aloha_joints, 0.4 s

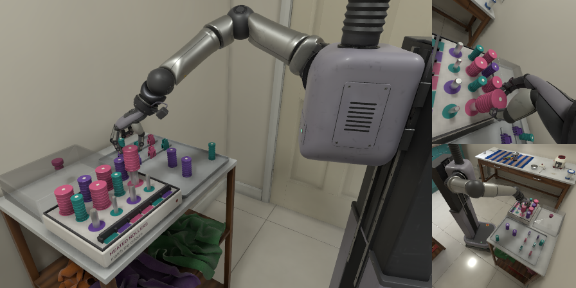R joints 116 34 48 101 74 34 -124, 560 -59 166, 1 -1 -100, 92 38 0, 34, tips 12 16 104, 20 63 105, 5 62 105, -8 35 47. Torso joints 812. Base. Camera 201 563 521, 17 -88 -45, -98 -19 1
[2.031, 0.596, 0.831, 1.757, 1.284, 0.589, -2.168, 0.43, 0.012, 0.016, 0.104, 0.020, 0.063, 0.105, 0.005, 0.062, 0.105, -0.008, 0.035, 0.047, 0.812, 0.000, 0.000, 0.000]

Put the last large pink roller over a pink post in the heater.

[1.965, 0.575, 0.814, 1.747, 1.142, 0.568, -2.058, 0.25, 0.013, 0.032, 0.101, 0.019, 0.054, 0.104, 0.005, 0.055, 0.103, -0.008, 0.035, 0.048, 0.812, 0.000, 0.000, 0.000]
